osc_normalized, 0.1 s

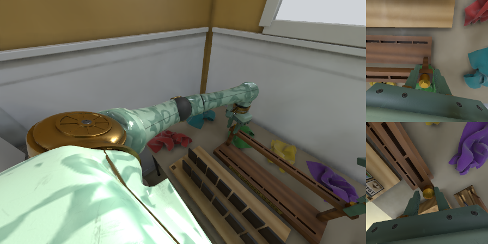R 594 -176 940, 1 -1 -100, 94 -34 1, 36. L 587 274 936, -2 1 -100, 21 98 1, 36. Base. Camera 106 65 1406, 45 58 -68, 79 -61 0

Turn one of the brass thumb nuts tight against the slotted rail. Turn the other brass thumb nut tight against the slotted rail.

[0.000, 0.000, 0.000, 0.001, 0.003, 0.319, 0.36, -0.002, 0.006, 0.001, 0.003, 0.006, 0.309, 0.36, 0.001, -0.001, -0.002]
